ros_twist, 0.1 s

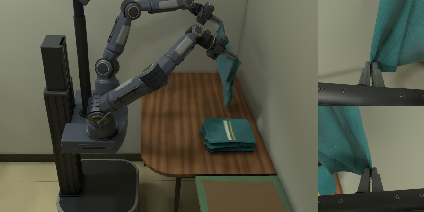R 684 -42 388, 88 0 -47, 47 0 88, 4. L 684 378 387, 88 3 -47, -47 1 -88, 4. Base. Camera 267 -1585 1163, 4 82 -57, 100 -3 3

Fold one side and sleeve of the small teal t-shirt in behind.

right_twist: {linear: {x: 0.064, y: -0.006, z: 0.024}, angular: {x: -0.02, y: -0.16, z: 0.00}}
right_gripper: {position: 0.006}
left_twist: {linear: {x: 0.062, y: 0.002, z: 0.017}, angular: {x: 0.00, y: -0.16, z: 0.00}}
left_gripper: {position: 0.006}
cmd_vel: {linear: {x: 0.000, y: 0.000}, angular: {z: 0.00}}
